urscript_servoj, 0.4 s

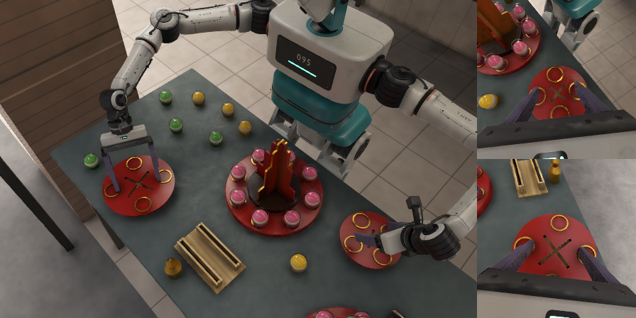R joints 93 39 -107 62 -56 54 -51, 649 -209 841, 25 47 -84, 88 -47 0, 116. L joints 90 89 -95 95 -61 97 -111, 311 417 865, -25 -47 -85, -88 47 0, 90. Torso joints 290. Base. Camera 914 458 1832, -44 -40 -80, -68 73 0
servoj([1.6168, 0.6771, -1.8657, 1.0770, -0.9729, 0.9504, -0.8832]) # right
rq_move(24) # right
servoj([1.5691, 1.5505, -1.6637, 1.6595, -1.0611, 1.6869, -1.9443]) # left
rq_move(75) # left
set_torso([0.290])
set_base([0.000, 0.000, 0.0000])

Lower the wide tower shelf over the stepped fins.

servoj([1.6672, 0.7010, -1.8741, 1.1436, -0.9927, 0.9596, -0.8221]) # right
rq_move(56) # right
servoj([1.5696, 1.5542, -1.6630, 1.6623, -1.0611, 1.6874, -1.9450]) # left
set_base([0.000, 0.000, 0.0001])
